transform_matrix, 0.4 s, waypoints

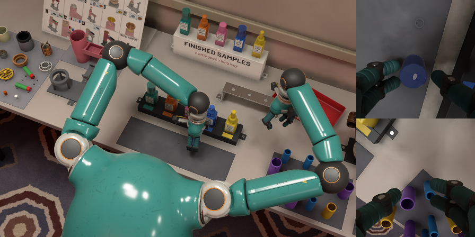R 457 -331 179, -1 1 -100, 68 -73 -1, 35, tips 0 -26 146, 12 25 147, -12 25 147. L 376 -77 41, 0 0 -100, 99 10 0, 37, tips 0 28 145, 12 -27 147, -12 -26 146. Base. Camera -477 -301 1520, 52 18 -84, 35 -94 2
right matrix: 0.730 0.684 -0.007 0.457 0.684 -0.730 0.010 -0.331 0.001 -0.012 -1.000 0.179; gripper: 0.035; thumb: 0.000 -0.026 0.146; index: 0.012 0.025 0.147; middle: -0.012 0.025 0.147
left matrix: -0.102 0.995 0.001 0.376 0.995 0.102 -0.002 -0.077 -0.002 0.001 -1.000 0.041; gripper: 0.037; thumb: 0.000 0.028 0.145; index: 0.012 -0.027 0.147; middle: -0.012 -0.026 0.146
base: 0.000 0.000 0.000

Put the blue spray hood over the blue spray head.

right matrix: 0.730 0.684 -0.008 0.457 0.684 -0.730 0.009 -0.331 0.001 -0.012 -1.000 0.179; gripper: 0.034; thumb: 0.000 -0.025 0.146; index: 0.012 0.026 0.147
left matrix: -0.102 0.995 0.001 0.376 0.995 0.102 -0.003 -0.077 -0.003 0.001 -1.000 0.035; gripper: 0.023; thumb: 0.000 0.020 0.145; index: 0.012 -0.018 0.147; middle: -0.012 -0.019 0.146
